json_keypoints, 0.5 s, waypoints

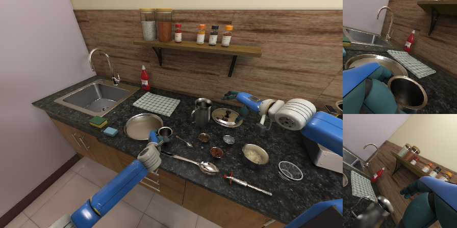R 562 -343 1072, 52 16 -84, 80 25 54, 96, tips 15 -12 123, 21 106 124, 4 106 125. L 627 -54 884, 52 -70 -49, -80 -60 0, 57, tips 15 -7 125, 21 -78 125, 4 -79 125. Base. Head -9 38. Camera 138 -15 1420, 77 -12 -62, -15 -99 0
{"right": {"points": [500.0, -362.3, 1173.0, 515.9, -357.4, 1040.8, 608.9, -328.9, 1103.9], "thumb": [15.0, -12.0, 123.1], "index": [21.2, 105.6, 124.2], "middle": [4.1, 106.3, 125.3]}, "left": {"points": [564.7, 29.6, 943.5, 596.3, -77.1, 884.3, 658.0, -31.3, 884.6], "thumb": [15.4, -7.0, 124.7], "index": [21.1, -78.0, 125.3], "middle": [4.1, -79.5, 125.4]}, "base": [0.0, 0.0, 0.000], "head": [-0.150, 0.670]}

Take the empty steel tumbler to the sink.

{"right": {"points": [499.7, -362.7, 1173.3, 515.5, -357.6, 1041.1, 608.7, -329.4, 1104.2]}, "left": {"points": [564.7, 29.5, 943.6, 603.3, -72.0, 884.4, 651.0, -36.6, 884.7], "thumb": [16.3, -22.8, 123.7], "index": [21.1, -68.3, 124.3], "middle": [4.0, -73.7, 124.6]}, "head": [-0.151, 0.671]}
